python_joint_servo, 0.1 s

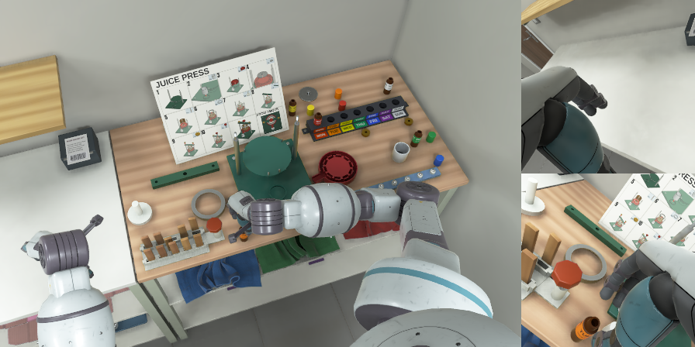R joints 7 53 -11 132 19 -98 71, 489 -392 119, 0 -1 -100, 78 -62 1, 45, tips 21 25 153, 34 91 154, 9 91 154. L joints 69 13 -48 86 27 -94 45, 808 -34 291, 0 0 -100, -100 0 0, 119, tips 21 13 152, 30 -130 154, 6 -130 154. Torso joints 569. Base. Camera 157 163 1406, 23 -48 -84, -91 -42 -1
right.servo_j([0.126, 0.928, -0.189, 2.309, 0.325, -1.703, 1.239])
right.gripper.move(0.045)
right.move_thumb(0.021, 0.025, 0.153)
right.move_index(0.034, 0.091, 0.154)
right.move_middle(0.009, 0.091, 0.154)
left.servo_j([1.202, 0.221, -0.841, 1.492, 0.467, -1.637, 0.789])
left.gripper.move(0.119)
left.move_thumb(0.021, 0.013, 0.152)
left.move_index(0.030, -0.130, 0.154)
left.move_middle(0.006, -0.130, 0.154)
torso.move(0.569)
base.move(0.000, 0.000, 0.000)

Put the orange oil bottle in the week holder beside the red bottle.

right.servo_j([0.111, 0.920, -0.201, 2.294, 0.304, -1.678, 1.239])
